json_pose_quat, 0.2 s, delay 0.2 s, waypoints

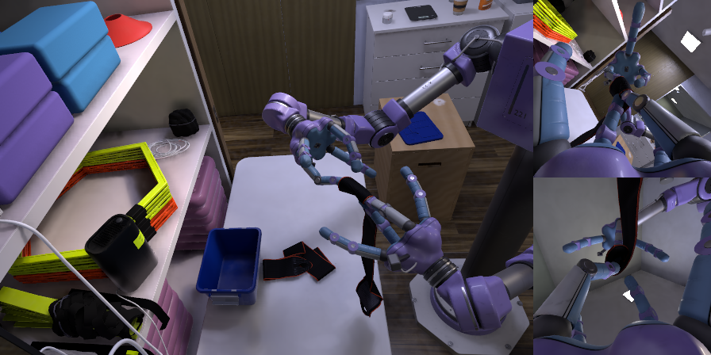R 678 -131 562, 0 99 -13, -67 10 74, 20, tips 0 -20 179, 146 0 157, 0 19 179, -146 0 157. L 689 -59 533, 0 -98 18, 15 17 97, 0, tips 0 9 183, 115 0 177, 0 -8 183, -116 0 177. Camera 1078 303 1140, -30 -66 -69, -83 54 -15
{"right": {"position": [0.678, -0.131, 0.562], "rotation": [0.236, -0.268, 0.704, 0.614], "gripper": 0.020, "thumb": [0.000, -0.020, 0.179], "index": [0.146, 0.000, 0.157], "middle": [0.000, 0.019, 0.179], "ring": [-0.146, 0.000, 0.157]}, "left": {"position": [0.689, -0.059, 0.533], "rotation": [0.764, 0.640, 0.051, -0.058], "gripper": 0.000, "thumb": [0.000, 0.009, 0.183], "index": [0.115, 0.000, 0.177], "middle": [0.000, -0.008, 0.183], "ring": [-0.116, 0.000, 0.177]}}

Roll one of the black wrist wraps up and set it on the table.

{"right": {"position": [0.685, -0.130, 0.565], "rotation": [0.103, -0.120, 0.745, 0.648], "gripper": 0.019, "ring": [-0.146, 0.000, 0.158]}, "left": {"rotation": [0.764, 0.641, 0.048, -0.056], "thumb": [0.000, -0.006, 0.175], "middle": [0.000, 0.010, 0.174]}}
